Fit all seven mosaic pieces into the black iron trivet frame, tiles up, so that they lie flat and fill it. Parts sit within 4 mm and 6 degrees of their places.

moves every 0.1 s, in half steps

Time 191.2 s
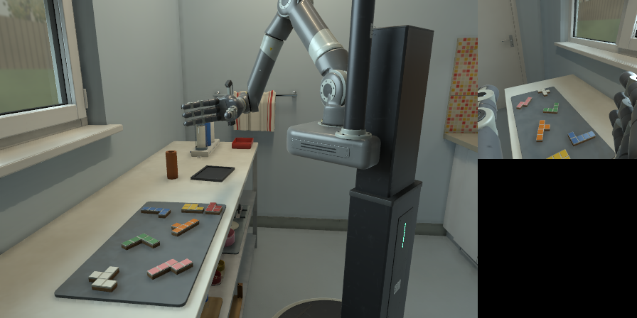C515 R472537540445507417417506555152t500408676i530590678m500590678r470590678e550445574

hold
Ri500503499r500503499
Ri500513494r500513494
Ri500520490r500520490
Ri500528482r500528482
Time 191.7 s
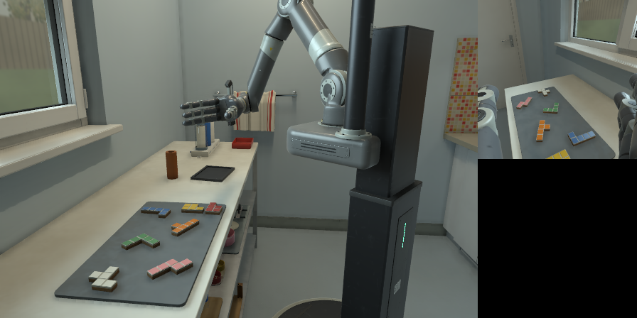C515 R472537540445507417417506555152t500408676i530605672m500590678r470605672e550445574

Ri500522485r500522485
Ri500515489r500515489
Ri500508494r500508494
hold
Rt500501500m500499500
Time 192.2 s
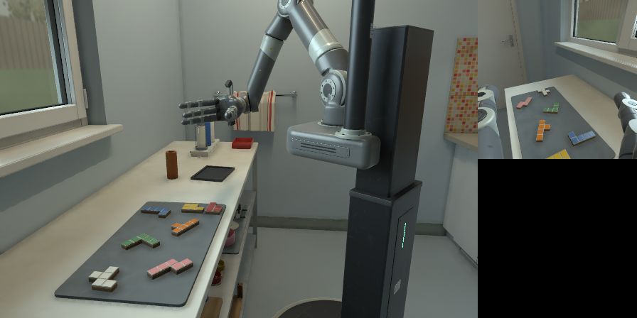C515 R472537540445507417417506555152t500407676i530624657m500590678r470624657e550445574

R500500500504500499500t500509500m500491500
R499500498511502495500t500512500m500488500
R499500496520504490500t500511500m500489500
R498498494527504486500t500509499m500490499
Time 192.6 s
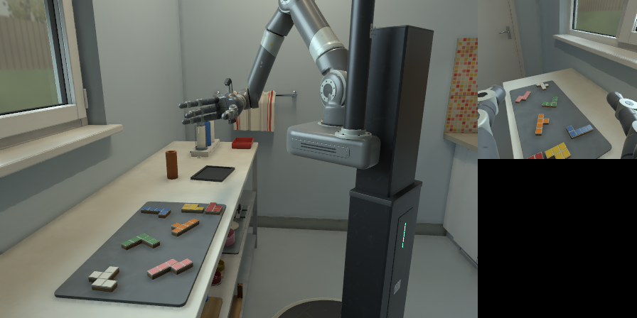C515 R472538540444516419418504557137t500418676i530625657m500578679r470625657e550441568

R500500492531504483500t500508499m500489499
R498500492533504484500t500507500m500489500
R498500492535504484500t500507500m500488500
R498502492535504484500t500507500m500488500
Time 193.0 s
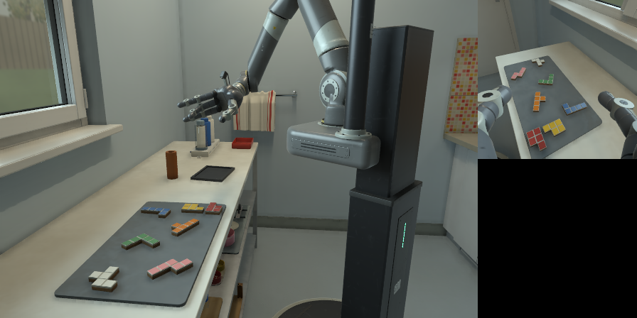C515 R471538538445542427420500560116t500426676i530625657m500566678r470625657e554430551

R497504490533504484500t500508500m500488500
R497502490533504484500t500508500m500488500
R499504488533504484500t500508500m500488499
R498506486533506484500t500509499m500488494
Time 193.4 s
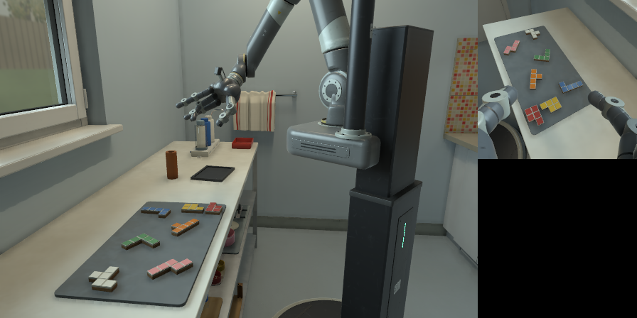C515 R471540536450565443422494562093t500435676i530625657m500551678r470625657e560423535

R496508485535506484500t500509500m500488489
R496508485535504486500t500510500m500487484
R493508483534504486500t500510500m500489487
R493512483534504486500t500510499m500490492
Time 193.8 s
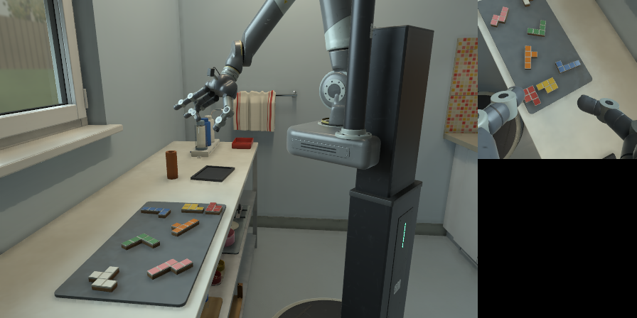C515 R470542534456582463423486562066t500445676i530625657m500534662r470625657e566420524

R495516481534504486500t500511493m500491498
R493516477534504486500t500512488m500495500
R492520473530504487500t500512484m500496500
R490524474526504488500t500512487
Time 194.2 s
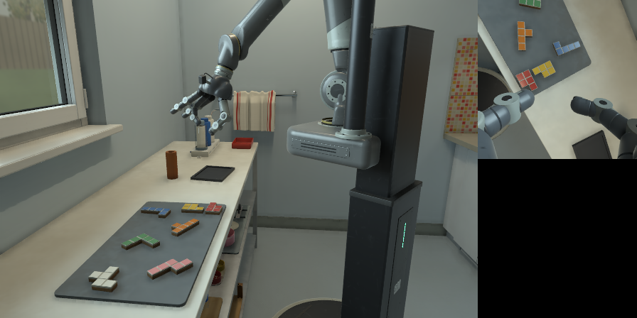C515 R468546529463592486423479560043t500460666i530625657m500526660r470625657e567420519

R490528472524504491500t500509492
R487536460521502492500t500507497
R482554443513500494500t500506500
R477570434t500494504m500498500e425518499
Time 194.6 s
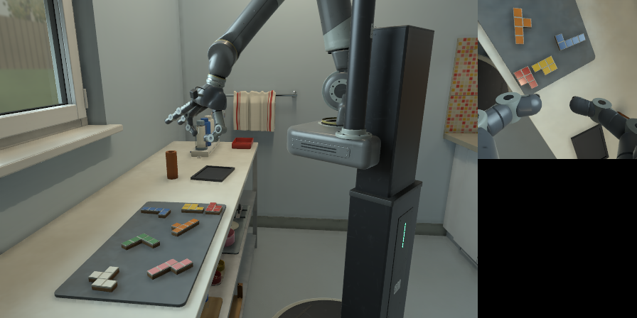C515 R465555520469595500422474558033t500470657i530625657m500525660r470625657e558421519

R476576430498498501500t500501500i500497502m500494498r500497502e420522489
R478576429t500502499i500499500m500499499r500499500e419526486
R479576433496498501500t500507497i500497503m500496498r500497503e419530477
R479578433494498502500t500504499i500502498m500503501r500502498
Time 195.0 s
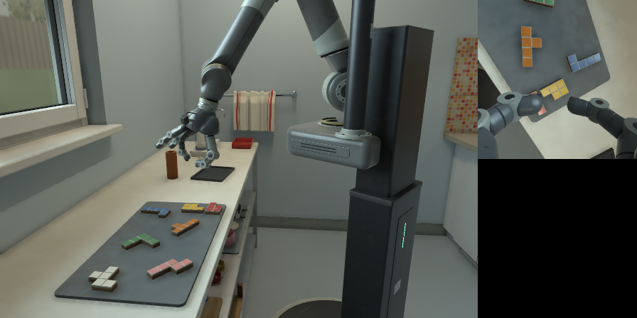C515 R460572504469595498421475557028t500471658i530623658m500522659r470623658e540427516

R479578433492498502500t500502500
R478578436491498498500
R477578440493498490500i500505496r500505496
R478574444499498482500i500505496r500505496
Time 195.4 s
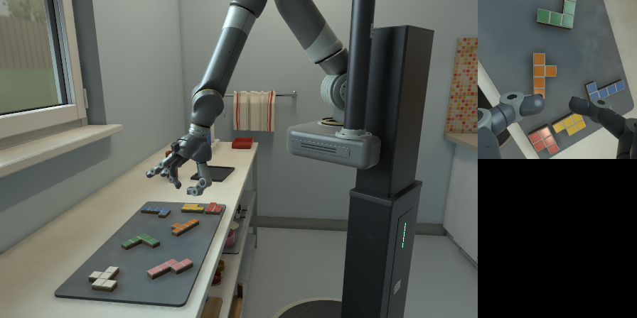C515 R455590489472596492419481556029t500472658i530620661m500524660r470620661e522438509

R482566453507498475500
R488552464513498473500
R490536480512500478500
R495526489510500483500
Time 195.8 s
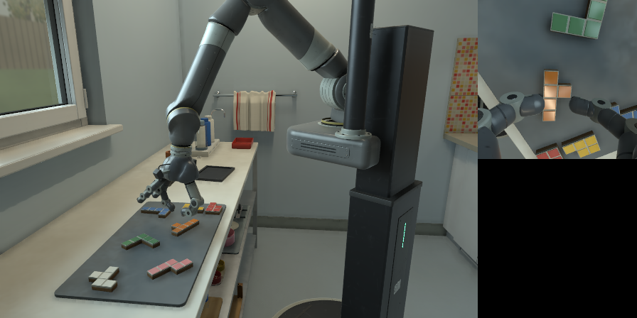C515 R452602481491600500416492554029t500472658i530625657m500525660r470625657e509450501

R498522494506500490500
R499516498503500497500
hold
hold
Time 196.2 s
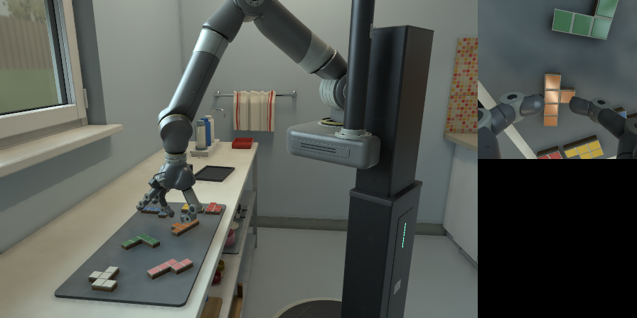C515 R452605481496600503416495554029t500472658i530625657m500525660r470625657e506454498

R501500502
hold
R499504496
R498512486500502500500
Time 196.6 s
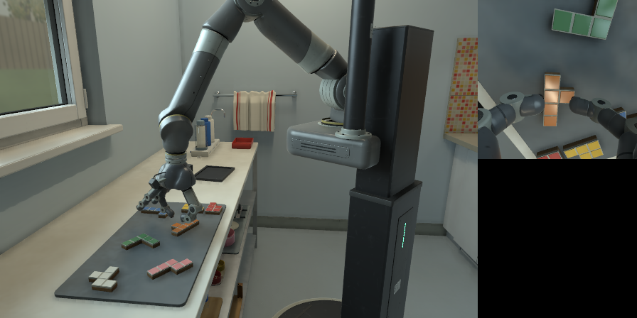C515 R452606480495600503416495554029t500472658i530625657m500525660r470625657e506454498

R499520484
R500524492
R500524500
R500520500
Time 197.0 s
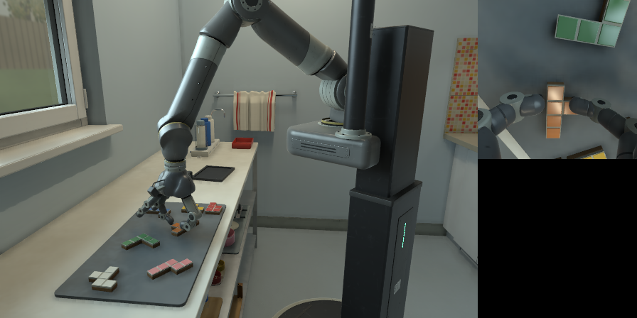C515 R452611478496600503417495555029t500472658i530625657m500525660r470625657e504458496

R501514498
R500510500
R500506500
R500502500
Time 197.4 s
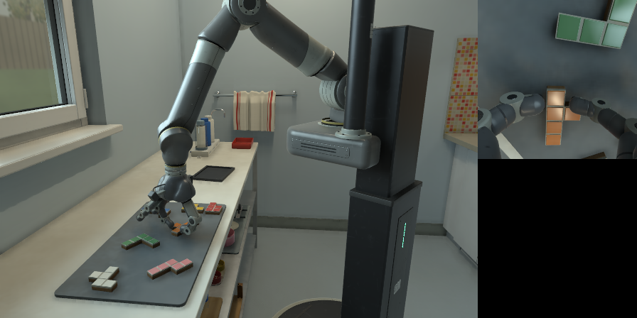C515 R452613478496600503417495555029t500472658i530625657m500525660r470625657e503460495

hold
hold
Rt500505500m500495500
hold
Rt500505500
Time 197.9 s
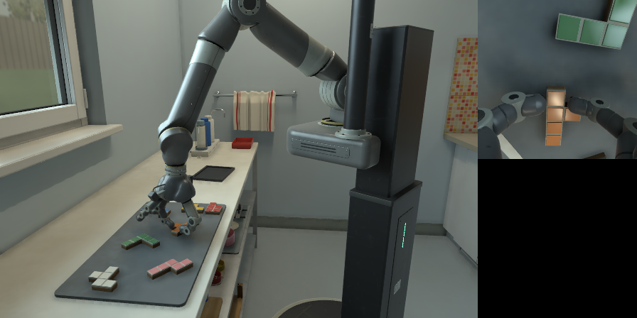C515 R452613478495600503417495555023t500475658i530625657m500522660r470625657e503460495

Rt500504500m500495500
Rm500495500
Rt500503500
Rt500499499m500499499
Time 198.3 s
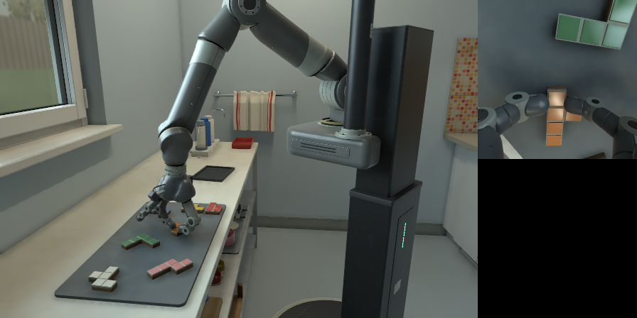C515 R452613478495600503417495555017t500478658i530625657m500518660r470625657e503460495

Rt500503497i500497502m500493496r500497502
Rt500506496i500493506m500488493r500493506
Rt500508496i500493506m500486493r500493506
R500496500t500509496i500492506r500492506
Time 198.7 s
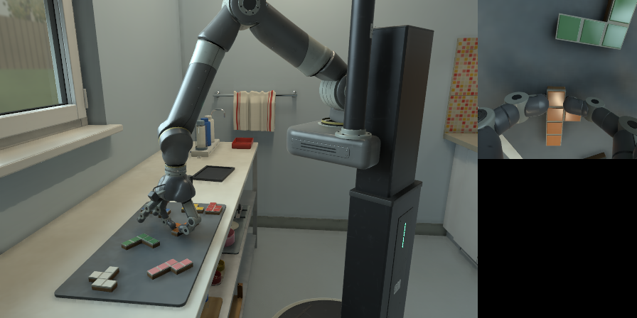C515 R452613478495600503417495555017t500477658i530620661m500517660r470620661e503460495

R501488502t500510496i500492506m500485493r500492506
R501478502t500510495i500492506r500492506
R502464499i500492505r500492505
R502466499i500492505r500492505
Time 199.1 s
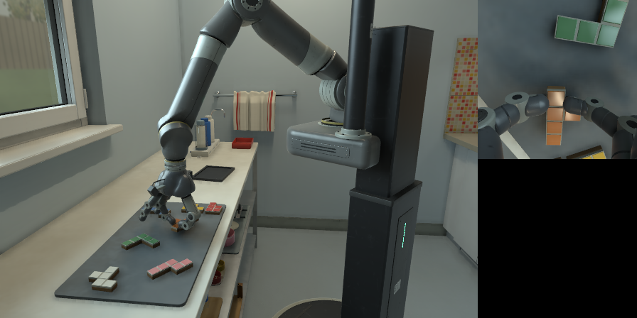C515 R452609478495600503417495555016t500478658i530610668m500517660r470610668e505456496

R500482500i500492505r500492505
Ri500492505r500492505
Ri500492504r500492504
Ri500496502r500496502
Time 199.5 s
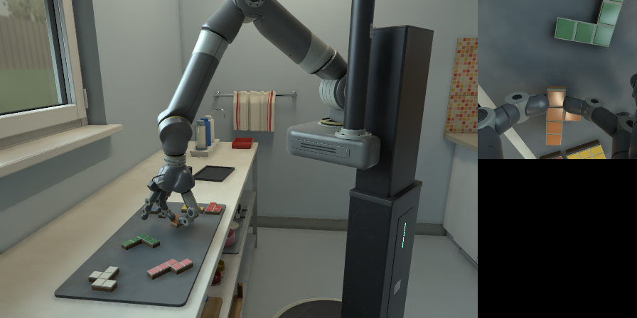C515 R452606478495600503417495555016t500478658i530601674m500517660r470601674e506455496

R502492506499500502500i500497501r500497501
R504476513497500505500i500497501r500497501
R509466533496498514500
R516468562494496523500
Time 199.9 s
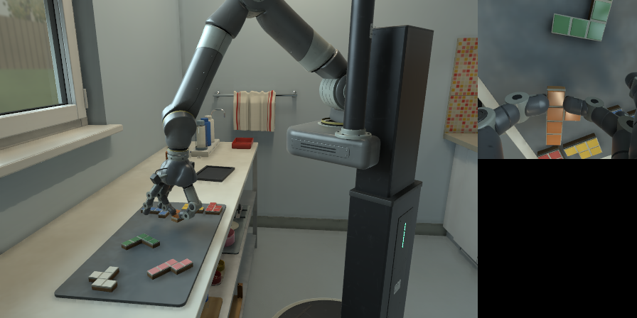C515 R452602482490599501417491554016t500478658i530596676m500517660r470596676e510450499

R520474586494494524500
R521482596498494521500
R521488596501494518500
R519490596504496513500
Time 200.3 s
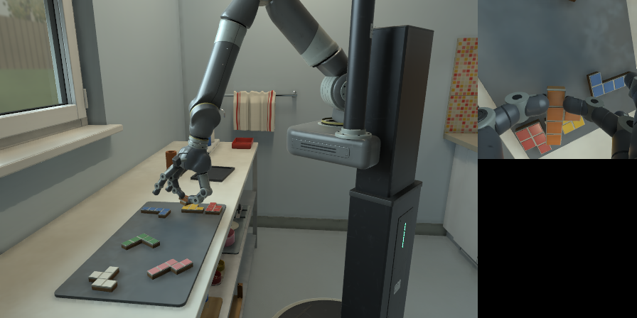C515 R456598502473596498417478551016t500478658i530595676m500517660r470595676e517442509

R520492598507496509500
R520494600510496506500
R519494596509496502500
R519494596510496499500
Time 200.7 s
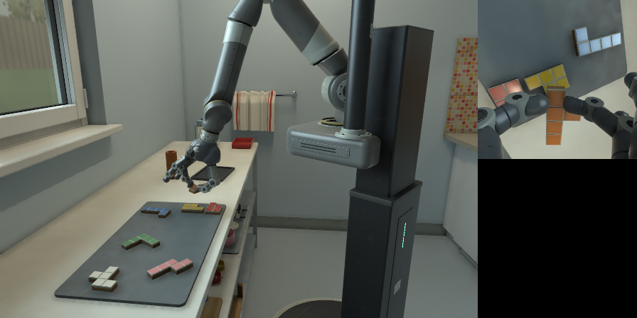C515 R460596524468595502416471546016t500478658i530595676m500517660r470595676e520439519

R518496599510496499500
R519498596510498497500
R519500596510498497500
R518500599510496497500
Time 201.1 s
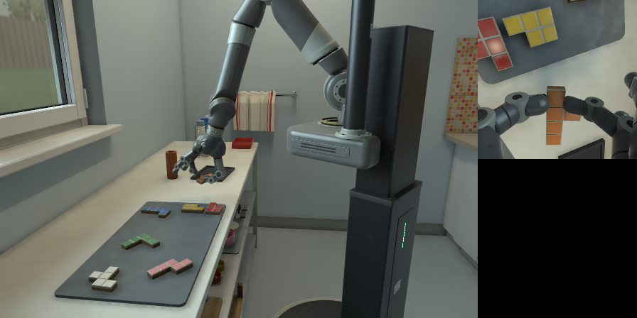C515 R464596546469595508415469542016t500478658i530595676m500517660r470595676e522439529

R517500597510496497500
R519500596510496497500
R519500596510496497500
R518500599510498497500
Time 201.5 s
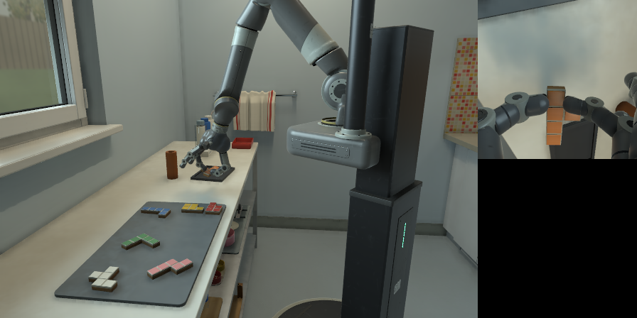C515 R468596568471595514413468536016t500478658i530595676m500517660r470595676e525440541

R520502598509498495500
R519504596509496495500
R517504597507496494500
R517506595504496491500
